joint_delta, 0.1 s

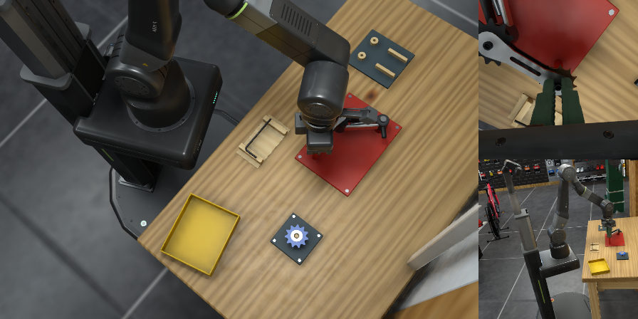R joints -2 26 106 0 48 167, 444 -49 95, 0 0 -100, 26 -97 0, 7. Torso joints 459. Camera 494 -456 1109, -18 31 -94, 96 28 -9

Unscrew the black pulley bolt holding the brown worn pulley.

R500500498500502265493
